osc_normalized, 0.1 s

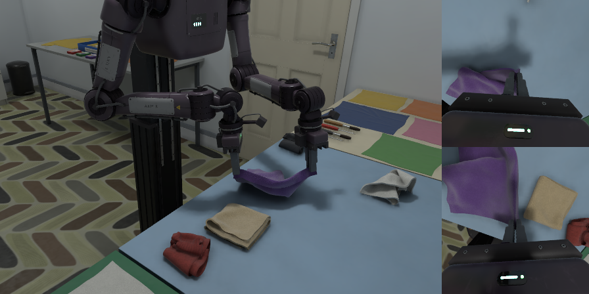R 338 -104 893, 17 0 -99, 50 -86 9, 4. L 504 55 893, 17 -1 -99, 82 -55 14, 5. Base. Camera 852 -871 1425, -54 72 -45, 80 61 2

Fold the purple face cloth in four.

[0.053, -0.010, 0.051, -0.027, -0.014, 0.086, 1.00, 0.009, 0.032, 0.046, -0.020, -0.029, 0.039, 0.88, 0.000, 0.000, 0.000]
